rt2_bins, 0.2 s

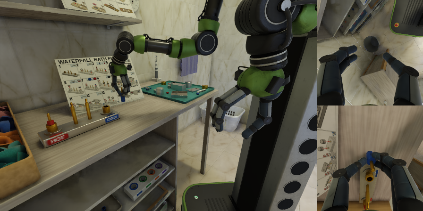R 544 -210 104, -6 2 -100, -83 55 6, 11, tips 0 -15 145, 12 12 146, -12 15 147. L 209 220 132, 38 0 -93, -93 0 -38, 60, tips 0 39 145, 12 -38 146, -12 -38 146. Base. Camera 393 521 314, -4 -93 -36, -100 5 -2

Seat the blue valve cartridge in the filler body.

0 148 153 138 127 128 141 255 128 128 128 128 128 128 128 128 128 128 128 128 128 128 128 133 128 128 128 128 128 128 128 128 128 128 128 128
